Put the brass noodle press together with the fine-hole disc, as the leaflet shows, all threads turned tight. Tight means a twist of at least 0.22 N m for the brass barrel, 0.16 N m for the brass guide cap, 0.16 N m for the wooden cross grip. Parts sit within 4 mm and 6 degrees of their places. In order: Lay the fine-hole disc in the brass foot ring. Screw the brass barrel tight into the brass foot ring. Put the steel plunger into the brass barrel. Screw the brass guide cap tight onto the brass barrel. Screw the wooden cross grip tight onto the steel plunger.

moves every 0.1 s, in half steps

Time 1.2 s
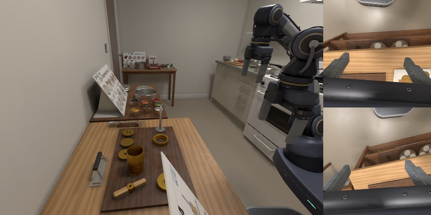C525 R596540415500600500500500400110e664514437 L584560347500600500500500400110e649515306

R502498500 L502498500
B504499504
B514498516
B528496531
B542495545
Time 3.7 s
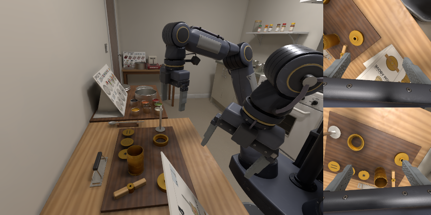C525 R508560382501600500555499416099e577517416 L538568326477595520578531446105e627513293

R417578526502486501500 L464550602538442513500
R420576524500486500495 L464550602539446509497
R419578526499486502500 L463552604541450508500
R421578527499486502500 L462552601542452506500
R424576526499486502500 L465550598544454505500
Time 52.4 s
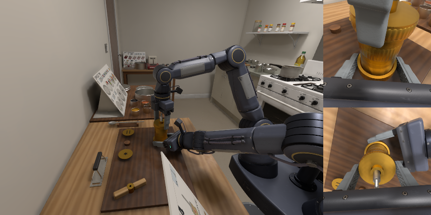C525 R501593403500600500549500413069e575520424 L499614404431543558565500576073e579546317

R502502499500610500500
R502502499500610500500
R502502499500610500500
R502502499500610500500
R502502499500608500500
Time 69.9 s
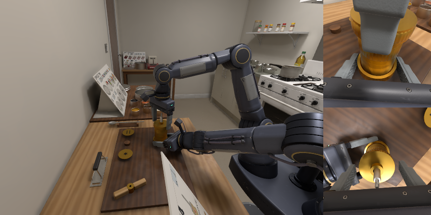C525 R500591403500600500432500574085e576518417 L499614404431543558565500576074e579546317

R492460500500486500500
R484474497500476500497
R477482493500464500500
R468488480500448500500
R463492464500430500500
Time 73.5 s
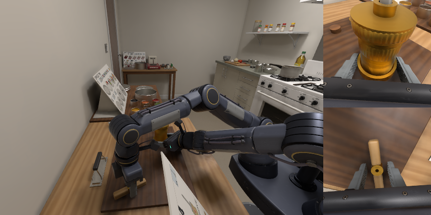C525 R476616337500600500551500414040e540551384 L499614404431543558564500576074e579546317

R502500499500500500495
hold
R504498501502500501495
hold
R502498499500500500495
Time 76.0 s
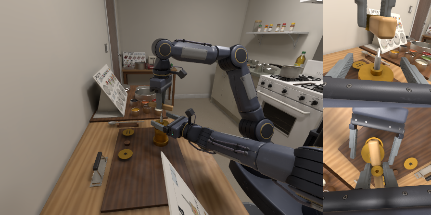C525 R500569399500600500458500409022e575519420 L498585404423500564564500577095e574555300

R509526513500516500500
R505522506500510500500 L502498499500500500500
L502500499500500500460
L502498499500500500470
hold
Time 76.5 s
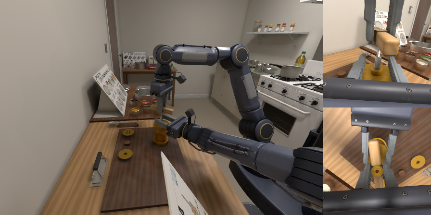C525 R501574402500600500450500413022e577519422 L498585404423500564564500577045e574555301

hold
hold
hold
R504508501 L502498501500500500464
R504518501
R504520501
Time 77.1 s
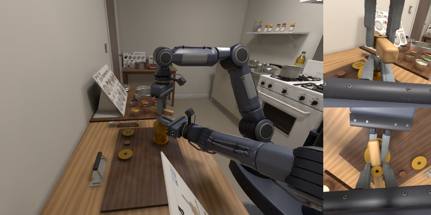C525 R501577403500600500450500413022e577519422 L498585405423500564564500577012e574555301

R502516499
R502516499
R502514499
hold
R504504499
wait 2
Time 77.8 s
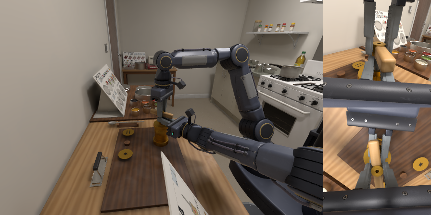C525 R501580403500600500450500413022e577519422 L498585405423500564564500577011e573555301

R502504499500520500500
R502504499500544500500
R502504499500568500500
R502504499500584500500
R504504499500596500500
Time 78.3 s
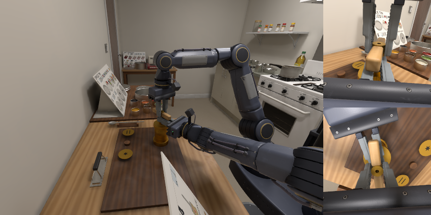C525 R501580402500600500423500437022e577518421 L498585405423500564564500577011e573555301

R504504499501602498500
R502504499501600498500
R502504499500600500500
R504504499500596500500
R504504499500590500500
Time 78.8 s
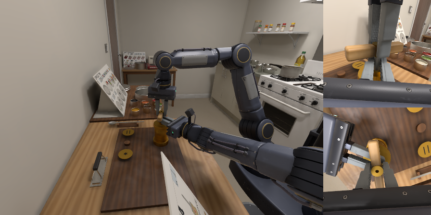C525 R501580402500600500404500529022e578518419 L498585405423500564564500577011e574555301

R502504499500572500500
R502504499501552498540
R502504499501530498540
R504504499500510500540
R504504499500502500540
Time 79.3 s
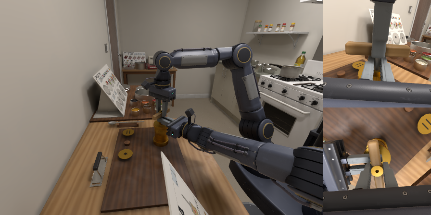C525 R500580402500600500423500564023e578517418 L498585405423500564564500577011e574555301

R504504499500500500540
R502498499500500500540
R502496499500500500540
R502498499500500500540
R502498499500500500534
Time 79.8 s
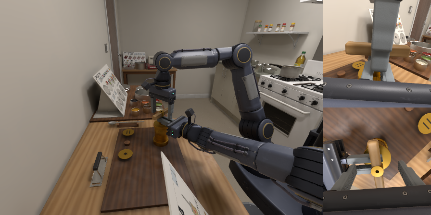C525 R501580403500600500424500564091e578517418 L498585404423500564564500577011e574555301

R502498499
hold
hold
R499498498
R477498493
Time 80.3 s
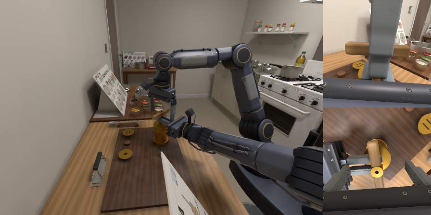C525 R500580402500600500424500565110e577518418 L498585405423500564564500577011e574555301

R452498492e450520485
R434498499
R425498514
R432500532
R448500549
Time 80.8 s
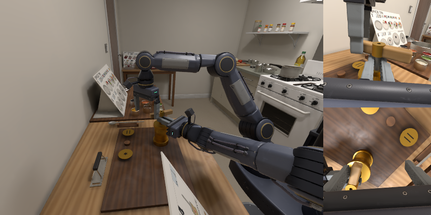C525 R482580406501600500424501565110e561525413 L498585404423500564564500577011e574555301

R475498565
R500496571
R531496563
R555498547
R570498523
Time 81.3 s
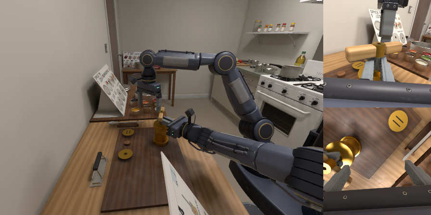C525 R487581421500600500424500565110e564525419 L498585405424500564564500576011e573555301

R574496497
R563496464
R548498443
R518498430
R494498427
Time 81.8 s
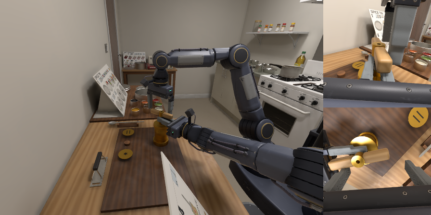C525 R498580410500600500424500565110e576518420 L498585404423500564564500577011e573555301

R466498438
R443498458
R431498488
R435500516
R450498544
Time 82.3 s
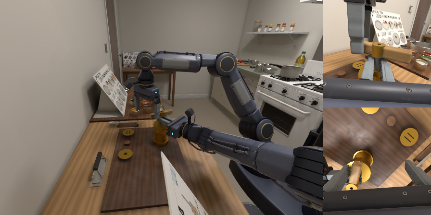C525 R483580405501600500423501564110e562525413 L498585404423501564564500577011e574555301

R469498562
R498498572
R524498567
R551496548
R569496528e564466531
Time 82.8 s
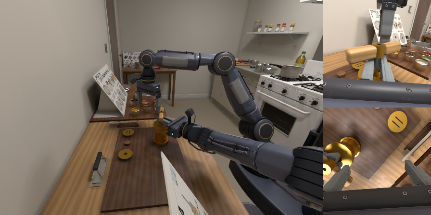C525 R487580421500600500424500565110e563525418 L498585405424500564564500576011e574555301

R574498497
R567498472
R547498445
R527496431
R496498428
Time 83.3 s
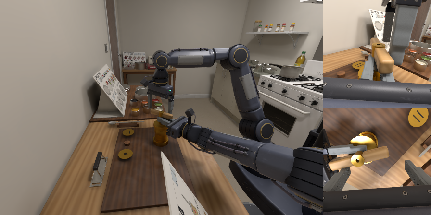C525 R498580412500600500424500565110e577519421 L498585404423500564564500577011e573555301

R469498437
R444498457
R434498483
R436500513
R445500538
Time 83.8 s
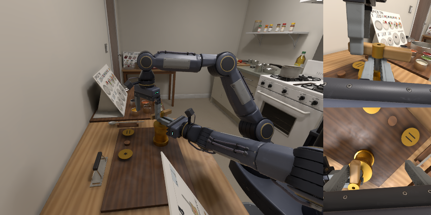C525 R485580404501600500423501564110e562525414 L498585404423500564564500577011e574555301

R466498561
R492498571
R522496567
R546498555
R566496532
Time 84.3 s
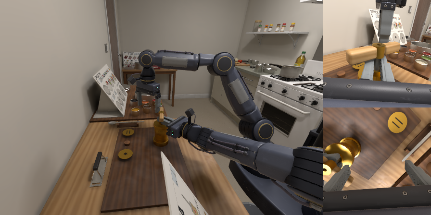C525 R486581421500600500424500565110e563526419 L498585405423500564564500577011e574555301

R574496505
R567496472
R554498449
R528498431
R503498426
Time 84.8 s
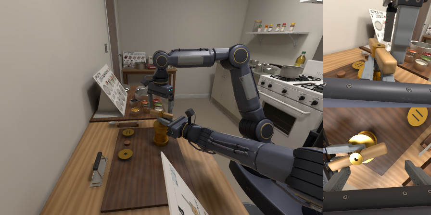C525 R498580411500600500424500565110e577519421 L498585404423500564564500577011e573555301

R472498433
R449498452
R433498478
R434500506
R444500536e444538500
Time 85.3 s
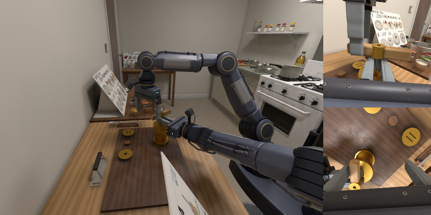C525 R484580405501600500423501564110e563525414 L498585404423500564564500577011e574555301

R460498559
R489498572
R517498570
R544496557
R562496539
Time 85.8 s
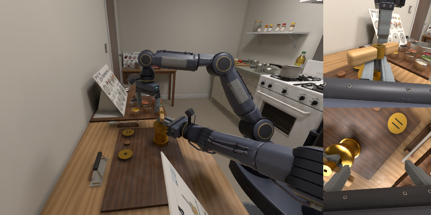C525 R485580421500600500424500565110e562526419 L498585405424500564564500576011e574555301

R560496516
R546498499
R525498493
hold
hold
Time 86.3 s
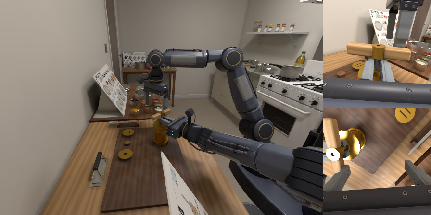C525 R493580421500600500424500565110e572521422 L498585405423500564564500577011e573555301

R505476497500494500500
R506458493500486500495
R511462478500458500500
R514484467500428500500
R518494461500414500500
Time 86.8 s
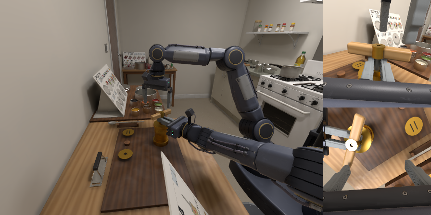C525 R495574418500600500408500539110e573520422 L498585405423500564564500577011e573555301

R518496461500412500500
R518498459500412500495
R518498459500410500500
R518498459500410500495
R518500461500414500500
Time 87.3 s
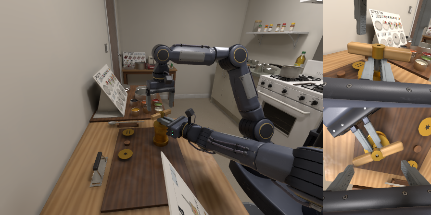C525 R499574406500600500412500453095e576519422 L498585405423500564564500577011e573555301

R513506468500434500495
R511512476500452500500
R508514488500474500495
R506514495
R502514499500500500495
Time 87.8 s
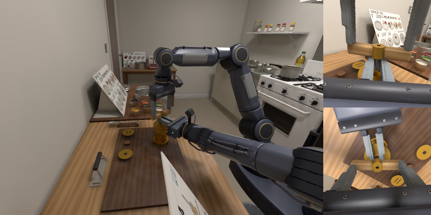C525 R501577402499600500430500428082e577519423 L498585404423500564564500577011e573555301

R502520499501504498500
R500522500501522498495
R500522500500544500500
R502522501500560500495
R502522501500566500500
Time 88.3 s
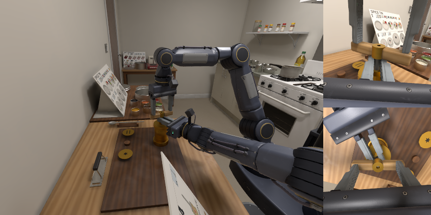C525 R501577402500600500411500454074e577518422 L498585404423500564564500577011e573555301

R500522500500568500495
R500522500500570500500
R498522499500568500495
R500522500500570500500
R499522502500570500495e498504501
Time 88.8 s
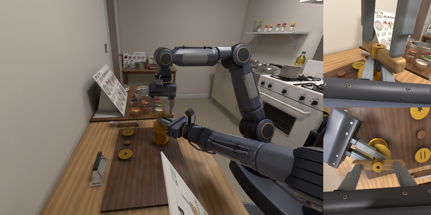C525 R501577402500600500401500513063e577518421 L498585404423500564564500577011e573555301

R499522502500570500500e498504501
R499522502500570500500e498502499
R501522502502570501500
R501522502502570499500
R501522502501568498500
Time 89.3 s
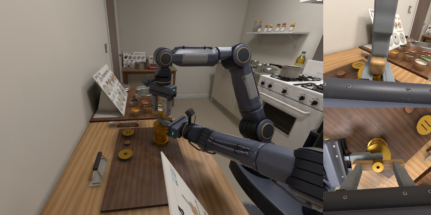C525 R501577402500600500426500567062e577518420 L498585404424500565565500576012e573555301

R501522502500562500497
R503522503500554500500
R503522503501540498500
R503522503501526498500
R504522501501514498500
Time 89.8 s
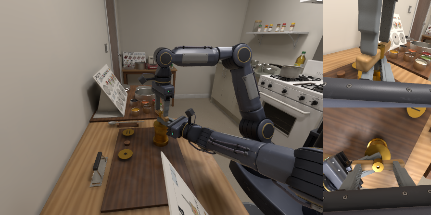C525 R501577402499600500452500588062e577518419 L499585404424500565565500576011e573555301

hold
hold
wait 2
R503510503 L500498500500500500539
R503498503501504498504
R504482501
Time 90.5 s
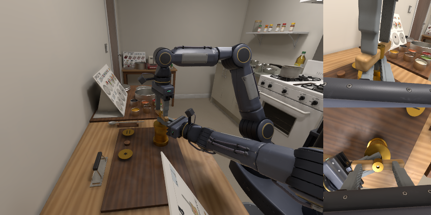C525 R501577402500600500453500588059e577518419 L498585404424500565565500576011e574555301

R504464501500502500520
R502442499
R502428499500500500516
R502422499
R502424499500500500507 L507500496500500500507
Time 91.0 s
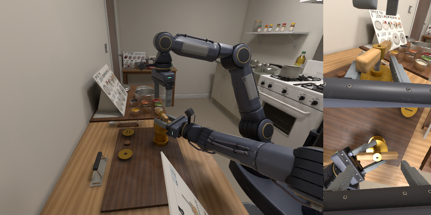C525 R501562403500600500453500588094e576518417 L498585405424500565565500576050e574555301

R502438499 L519500485
R504456499 L533498472502500501514
R503476497 L550498458
L563498450500500500513e524470453
L568498445e531466453
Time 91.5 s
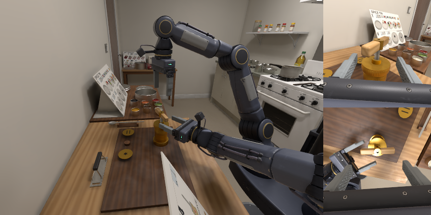C525 R501552402500600500453500588100e574519415 L508585396424500564564499576084e577551292

R504500501 L563498448500500500506
L550500456
L536498469
L522498483
hold
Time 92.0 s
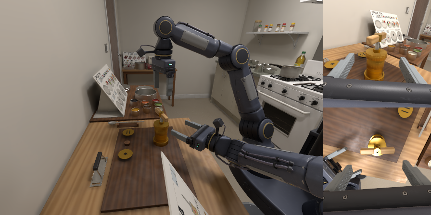C525 R501552403500600500453500589100e574519415 L519585387423500564564499577090e583546283

R502498499
hold
hold
hold
hold
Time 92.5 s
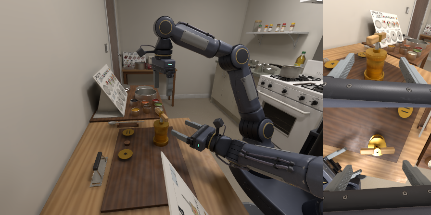C525 R501552402500600500453500589100e574519415 L519585387424500564564499576090e583546283

hold
hold
hold
hold
hold
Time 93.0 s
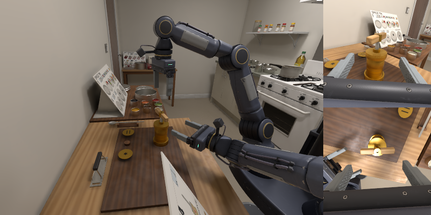C525 R501552402500600500453500589100e574519415 L519585387424500564564499576090e583546283

done
